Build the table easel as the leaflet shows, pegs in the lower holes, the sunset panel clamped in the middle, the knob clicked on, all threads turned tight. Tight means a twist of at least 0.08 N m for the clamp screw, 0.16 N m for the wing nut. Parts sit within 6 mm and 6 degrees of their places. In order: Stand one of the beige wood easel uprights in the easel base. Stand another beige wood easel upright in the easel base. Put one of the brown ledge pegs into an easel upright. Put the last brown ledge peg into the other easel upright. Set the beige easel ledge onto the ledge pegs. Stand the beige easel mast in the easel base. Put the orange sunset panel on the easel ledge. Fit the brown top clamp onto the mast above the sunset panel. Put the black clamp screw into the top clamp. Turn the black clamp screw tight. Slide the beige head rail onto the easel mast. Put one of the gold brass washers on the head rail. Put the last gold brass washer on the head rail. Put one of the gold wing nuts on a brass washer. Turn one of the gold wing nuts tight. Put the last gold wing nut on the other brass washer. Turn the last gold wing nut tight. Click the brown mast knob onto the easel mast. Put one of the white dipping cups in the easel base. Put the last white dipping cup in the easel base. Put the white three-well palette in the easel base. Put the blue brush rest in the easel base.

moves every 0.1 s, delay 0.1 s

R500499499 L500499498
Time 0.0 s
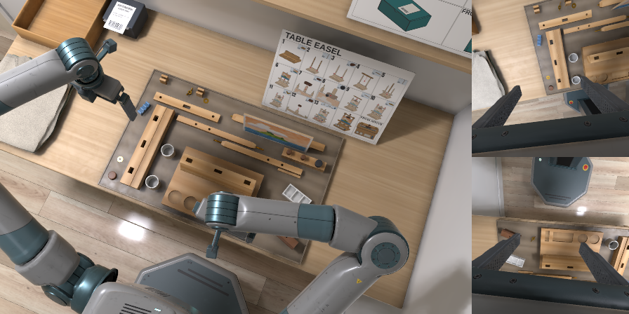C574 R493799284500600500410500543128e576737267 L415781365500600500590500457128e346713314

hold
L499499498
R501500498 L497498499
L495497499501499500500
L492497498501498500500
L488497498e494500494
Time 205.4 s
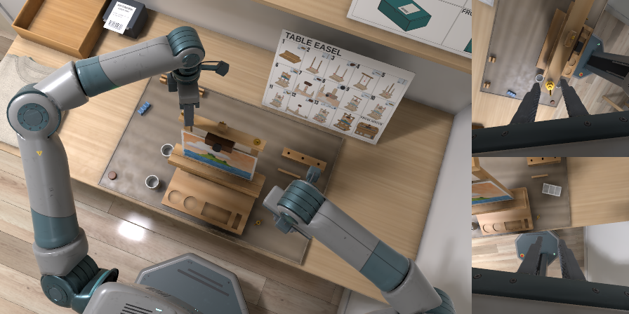C574 R531776285500600500580500440034e593727230 L468778357492598480526483405044e396715334

L500499500506429514500
L499498500505431514500
L499498500505433513500e509491492
L499499499505434513500e504498498
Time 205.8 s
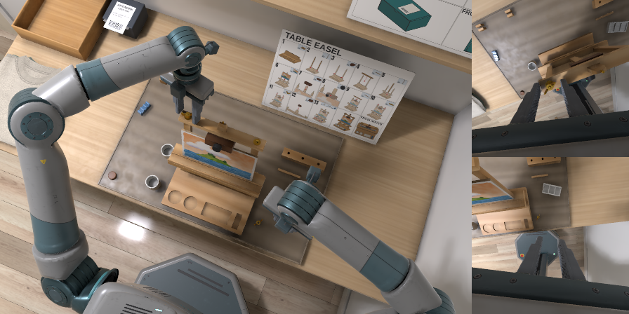C574 R531776285500600500580500440034e593727230 L468778357492598480587497451044e399707327

L499499499506434513500e501503504
L499500499505434513500e502503503
L499499499505434513500e502502502
L499499499505434513500e503502502
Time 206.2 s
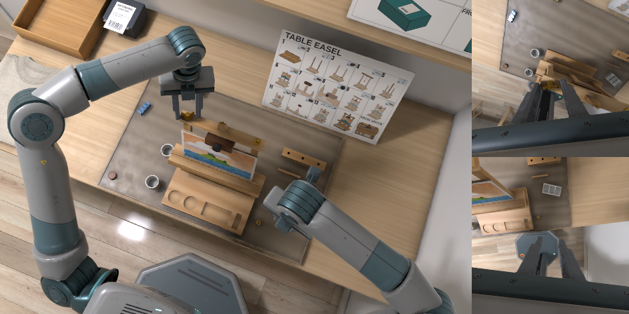C574 R531776285500600500580500440034e593727230 L468778357492598480597512522044e399707326

L499499499505434513500e503500501
L499499499505434513500e503502502
L499500499505435513500e502502502
L499500499505434514500
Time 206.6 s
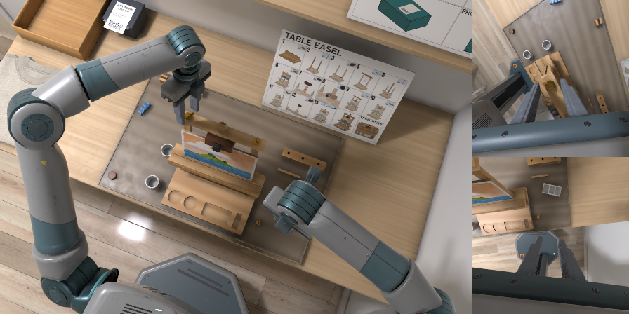C574 R531776285500600500580500440034e593727230 L468778357493598480555521581044e400706326

L499499499506432514500
L499499499505438513500
L499499498504451510500e507494493
L499500499503468506500e502501501
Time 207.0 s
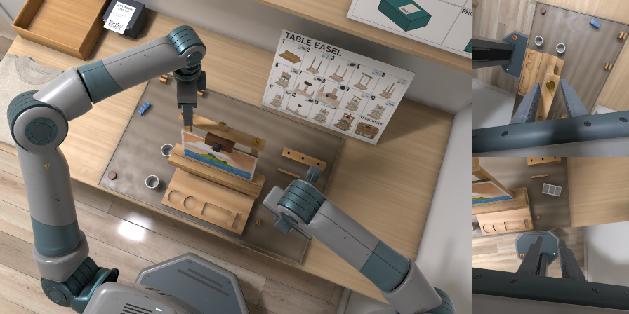C574 R531776285500600500580500440034e593727230 L468778357492598480485519597044e402704323

L499500499502482503500e498506506
hold
hold
hold
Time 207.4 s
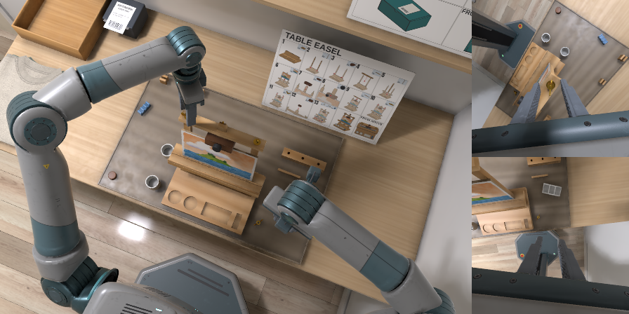C574 R531776285500600500580500440034e593727230 L468778357493598480464516592044e401704323

hold
L499499499500500500460
L499499500500500500460
L499499500500500500474
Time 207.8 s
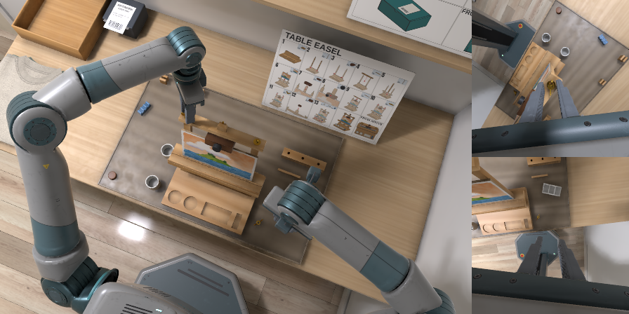C574 R531776285500600500580500440034e593727230 L468778357492598480464516592013e401704324

hold
L499499499499511498500e495512513
L499499499498532494500
L499499499496551490500
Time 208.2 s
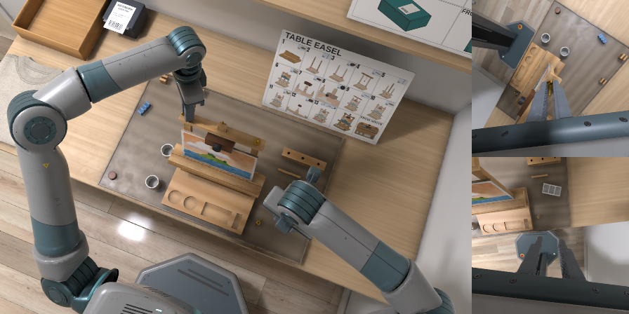C574 R531775284500600500580500440034e593727230 L468778357492598480469516594012e401705324

L498499499495563487500
L499499499494567486500
L499499499494568486500e492527522
L499499499494568486500
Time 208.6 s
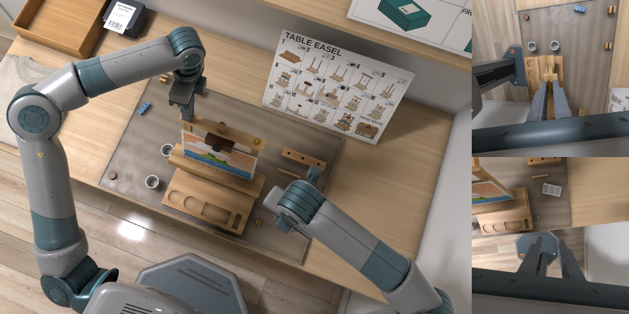C574 R531776285500600500580500440034e593727230 L468778357492598481536521591012e396713332

L499499499495568486500e497520515
L499499499495567486500e499518513
L499499499495568486500
L499499499495568486500e500521514
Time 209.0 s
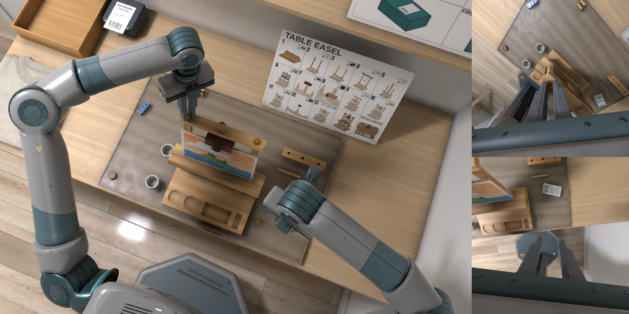C574 R531776285500600500580500440034e593727230 L468778357492598481591515540012e394719337

L499499499494569486500
L499499499494569486500e502522514
L499499499494569486500
L499499499495569486500
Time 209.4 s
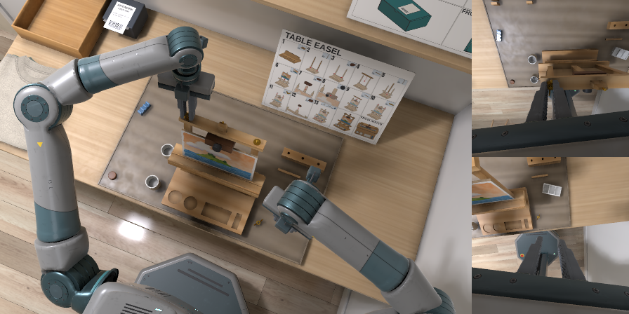C574 R531776285500600500580500440034e593727230 L468778357492598480594500465012e394726341

L500499499495569486500e504522512
L500499499495570486500
L500499499494570486500e506520510
L499499499494570486500
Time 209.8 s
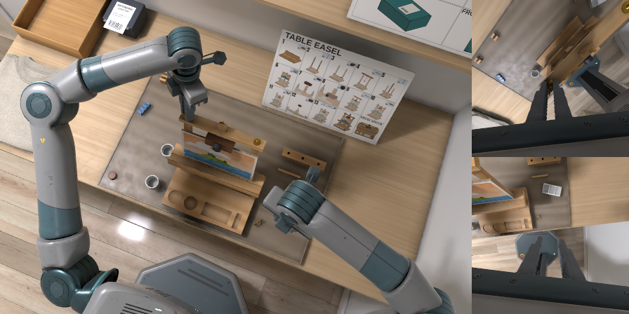C574 R531776285500600500580500440034e593727230 L468778357493598480542485411012e394733345

L499499499494569486500
L499499499495569486500e507520509
L499499499495569486500e506516507
L499499499495569486500e505511505
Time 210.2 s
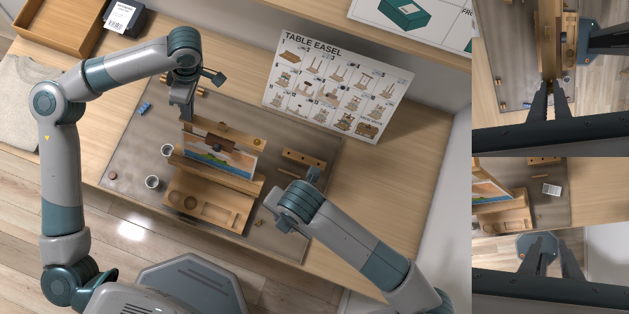C574 R531776285500600500580500440034e593727230 L468778357492598480466479408012e395739349

L499499499495569486500e504506503
L500499499495570486500e503503501
L500499499495570486500e503501500
L500499499495570486500e503501500
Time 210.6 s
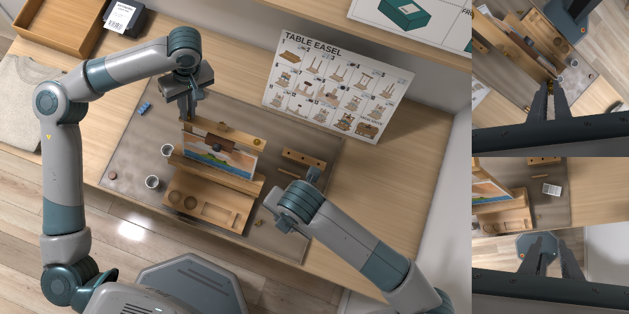C574 R531776285500600500580500440034e593727230 L468778357492598480410485460012e396742350

L499499499494569486500e502501500
L499499499494569486500e502502501
L499499499494569486500e502502501
L499499499495569486500e502501501
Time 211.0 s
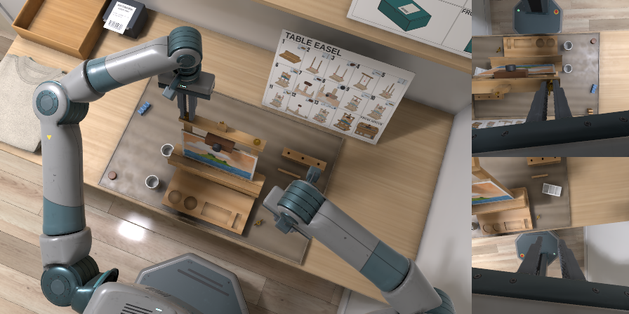C574 R531775285500600500580500440034e593727230 L468778357492598480406500535012e396742350

L499499499495570486500e502501500
L499499499495560488500e502500500
L499499499497540492500
hold
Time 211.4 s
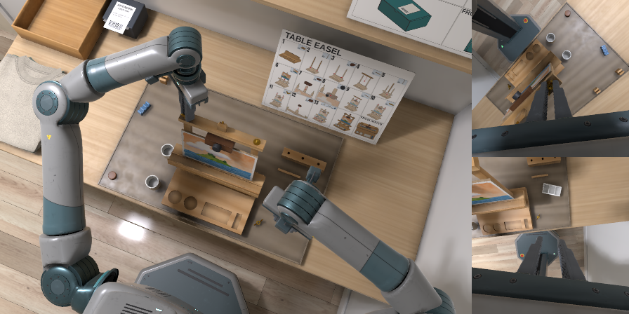C574 R531776285500600500580500440034e593727230 L468778357492598480453514587012e396742350

hold
hold
hold
L499498499500500500532
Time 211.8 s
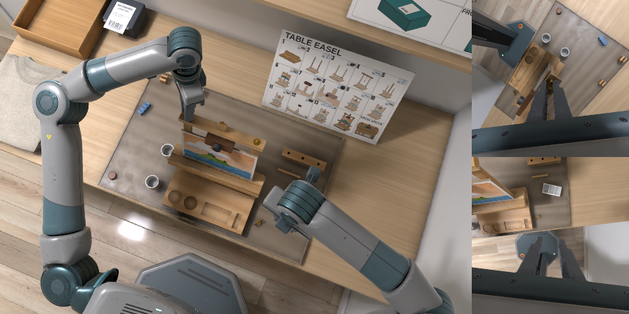C574 R531776285500600500580500440034e593727230 L468778357492598480463516592012e396742350

hold
hold
L500499499
L500500499500498500500
L500500499502480504500e498486494
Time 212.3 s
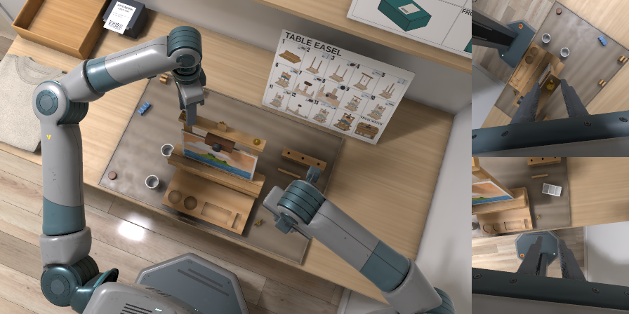C574 R531776285500600500580500440034e593727230 L468778357492598480463516592044e396742350

L499500499504459508500
L499498499505443512500
L499498498505436513500
L499499499505433513500e499483491
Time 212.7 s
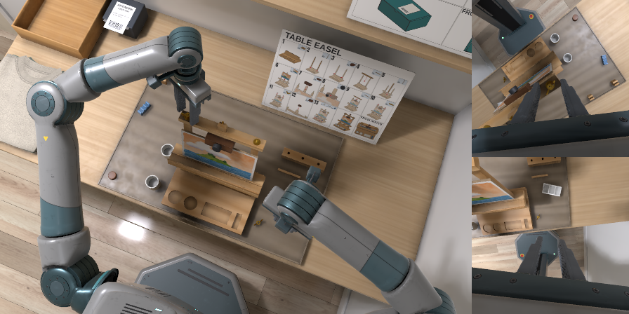C574 R531776285500600500580500440034e593727230 L468778357492598480427508568044e395737348

L499499499506431514500
L499499499506429514500e500479489
L499498499506428514500
L499499499506428514500e501478488
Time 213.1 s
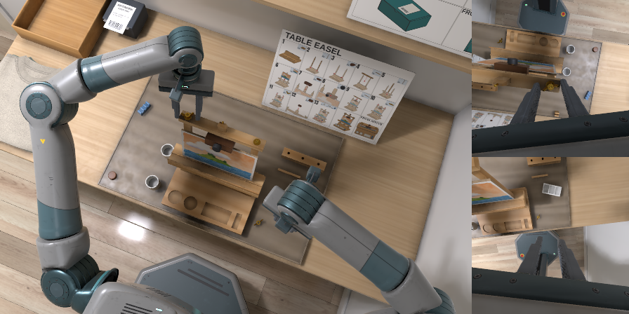C574 R531776285500600500580500440034e593727230 L468778357492598480400492499044e394732345

L499499499506428514500
L499499499506428515500e504477486
L500499499506427515500
L500499499506427515500e506477484
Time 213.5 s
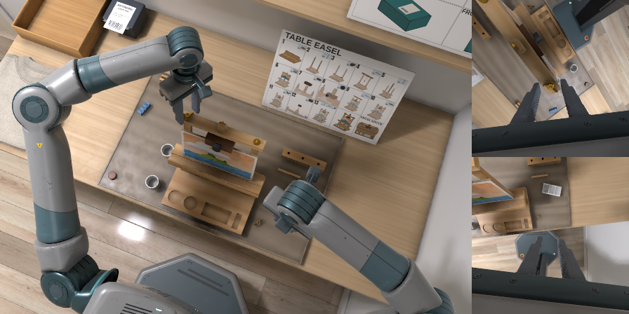C574 R531776285500600500580500440034e593727230 L468778357492598480434480428044e394724341

L499499499506428514500
L499498499506428514500e508476482
L499499499506428514500
L499499499506428515500e512476481
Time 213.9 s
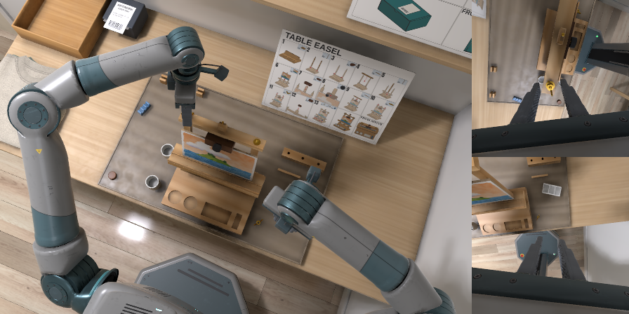C574 R531776285500600500580500440034e593727230 L468778357492598480510481402044e395717335

L499499500506428515500
L499499500506429514500e515477480
L499499499506431514500e513483484
L499498499506433513500e509490490
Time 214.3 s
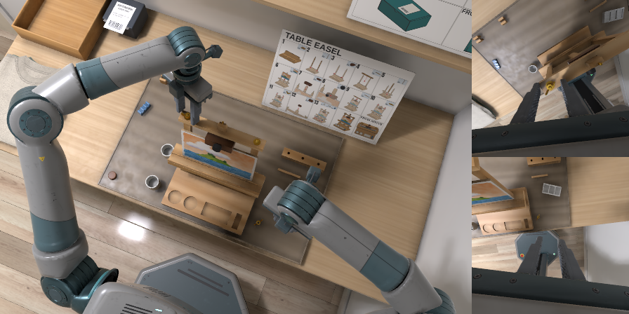C574 R531776285500600500580500440034e593727230 L468778357492598480579494439044e398709329

L499499499505434513500e505498497
L499499500505434513500e502502502
L499500499505434513500e502502502
L499499499505434513500e502502503
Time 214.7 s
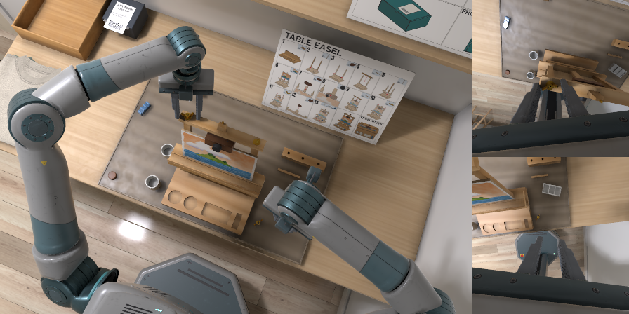C574 R531776285500600500580500440034e593727230 L468778357492598480599509508044e400706326

L499499499505435513500e502502502
L499499499505435513500e501503503
L499499499506434513500e503502501
L499499499506434513500e503501500
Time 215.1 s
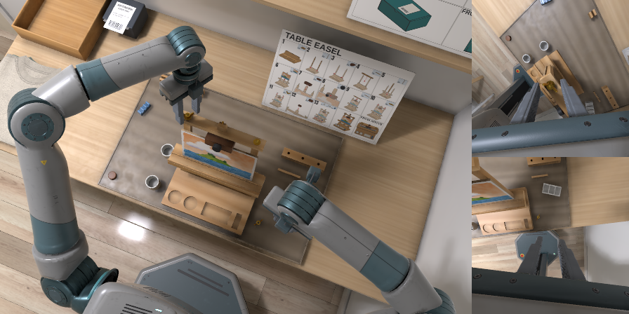C574 R531776285500600500580500440034e593727230 L468778357492598480567520572044e400706326

L500499499506433513500
L500499498505432514500
L499500499505440512500e511491491
L499500499504454509500e505497497
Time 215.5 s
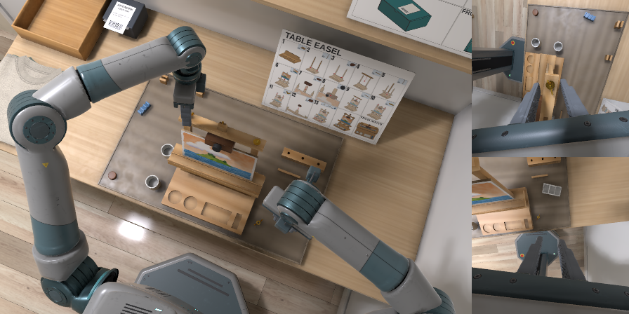C574 R531776285500600500580500440034e593727230 L468778357492598480498520598044e401705324

L499500499503472505500e500503504
L498500499501485503500
Le499506507
hold
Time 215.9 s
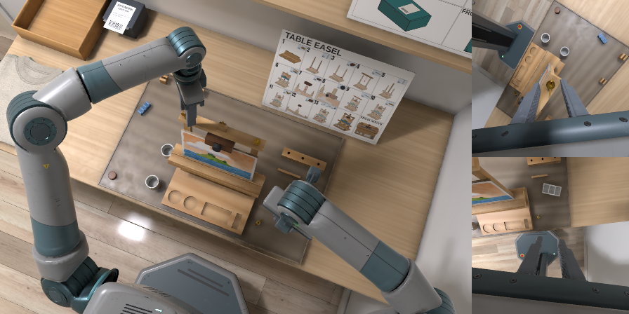C574 R531776285500600500580500440034e593727230 L468778357492598480465516592044e401704324

L500499499500499500500
L500499499500499500460
L499499499500500500460
L499499499500500500465
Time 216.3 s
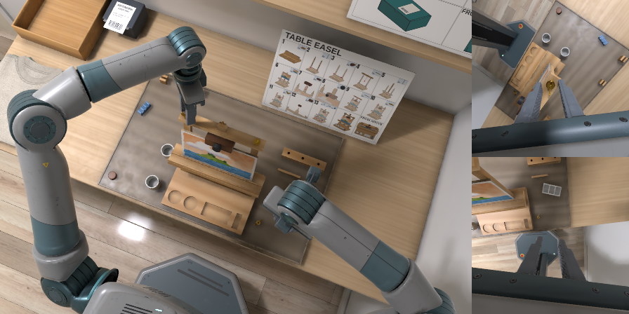C574 R531776285500600500580500440034e593727230 L468778357492598480463516592020e401705325

hold
hold
L499499499499515497500e494514513
L499499499498536492500
L499499499496555488500
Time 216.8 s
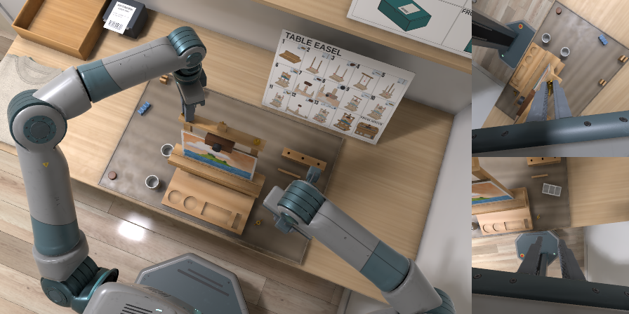C574 R531776285500600500580500440034e593727230 L468778357492598480466516593012e401705325

L498499500495564486500
L498499500494568486500e492527523
L499499499494569486500
L500499499495568486500
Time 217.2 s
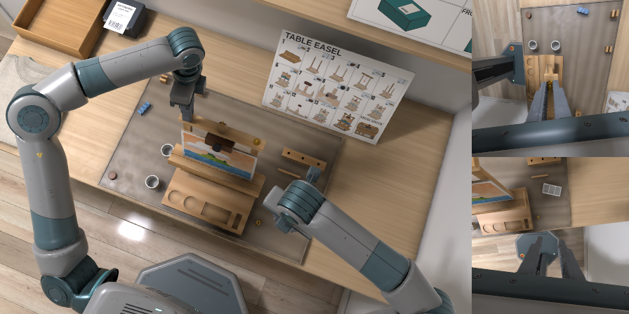C574 R531776285500600500580500440034e593727230 L468778357493598480530521593012e396714333

L499499499495567487500e499519514
L499499499495567487500
L499499499495568486500e501518513
L499499499494569486500
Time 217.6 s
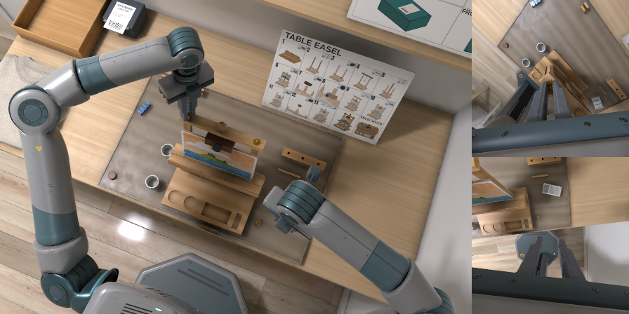C574 R531776285500600500580500440034e593727230 L468778357492598481588516545012e394720338

L499499499494569486500e502521514
L499499499494569486500
L499499499495569486500
L499499499495569486500e504521512
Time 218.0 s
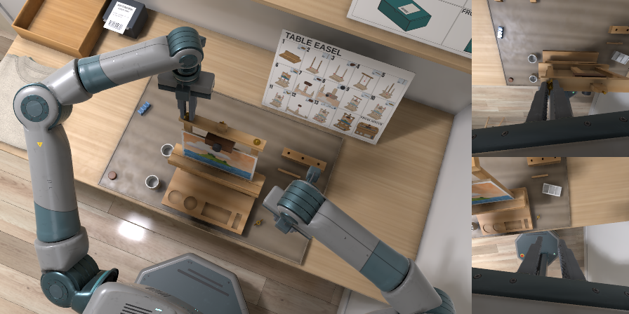C574 R531776285500600500580500440034e593727230 L468778357492598480596502471012e393727342

L500499499495569486500
L500499499495570486500
L500499499495570486500e506521511
L499499499494570486500
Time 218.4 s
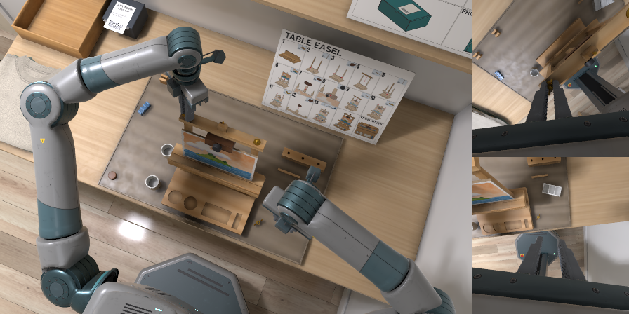C574 R531776285500600500580500440034e593727230 L468778357493598480548486413012e394734346

L499499499494569486500
L499499499495569486500e507519508
L499499499495569486500e506515506
L499499499495569486500e506509504
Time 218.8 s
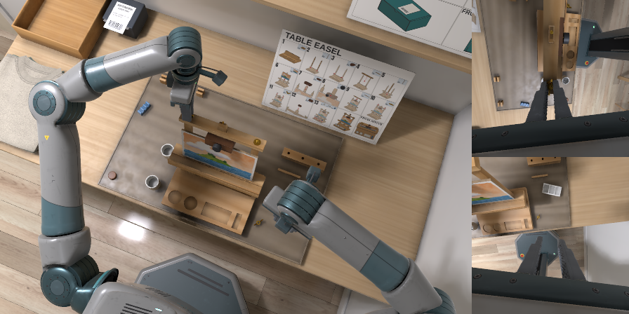C574 R531776285500600500580500440034e593727230 L468778357493598480472479406012e395740349

L499499498495569486500e504504502
L499499498495570486500e503502501
L499499499495570486500e503502501
L500499499495570486500e502500500
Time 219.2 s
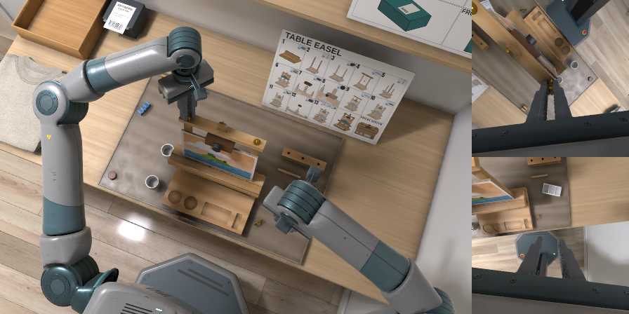C574 R531776285500600500580500440034e593727230 L468778357492598480413484454012e396742350

L500499499495569486500e503500500
L500499499495569486500e503500500
L499498499495569486500e504501501
L499498499494570486500e502500500
